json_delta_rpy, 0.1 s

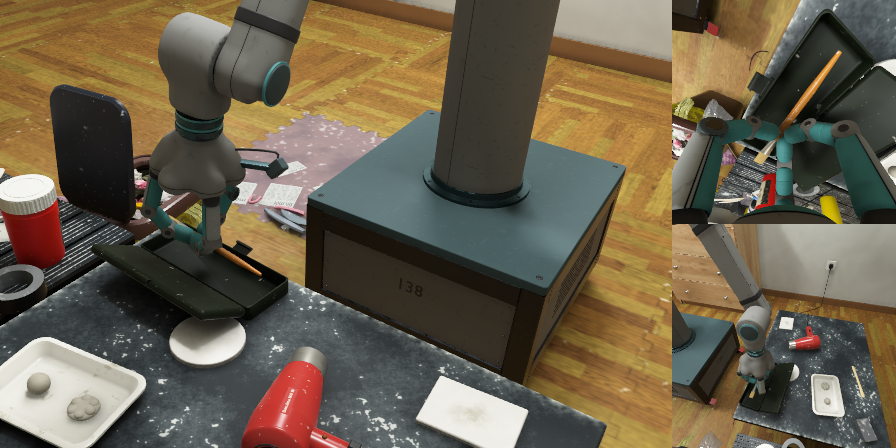R 578 -191 53, 1 -12 -99, 100 2 0, 7, tips 0 -18 161, 9 6 162, -9 6 162. Camera 1158 397 622, -71 -44 -55, -55 84 4

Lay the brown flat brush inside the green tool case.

{"arm": {"position": {"x": 0.7, "y": 0.7, "z": -9.2}, "rotation": {"roll": 0.1, "pitch": 0.0, "yaw": -0.3}, "grip": 0.00}}
